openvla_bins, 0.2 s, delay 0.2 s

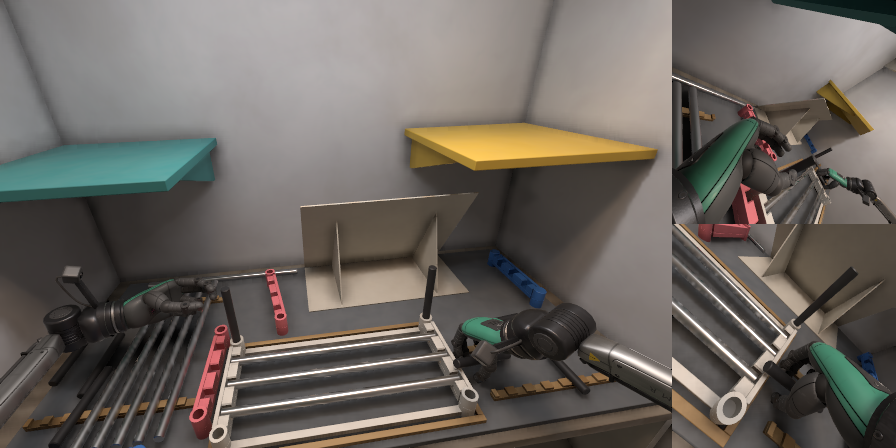R 257 271 575, 2 89 46, -30 -43 85, 24, tips 15 27 125, 24 66 125, 6 66 125, -10 41 66, -21 39 59. L -255 143 579, 98 7 -19, -21 37 -91, 27, tips 15 -26 125, 24 -68 125, 6 -68 126, -10 -40 66, -21 -39 59. Base. Head 22 23. Camera 533, -2 -90 -44

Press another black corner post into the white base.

128 128 128 128 128 128 63 128 128 128 128 128 128 128 128 128 128 128 128 128 128 128 128 128 128 128 128 128 72 128 128 128 128 128 128 128 128 128 128 128 128 128 128 128 128 128 128 128 128
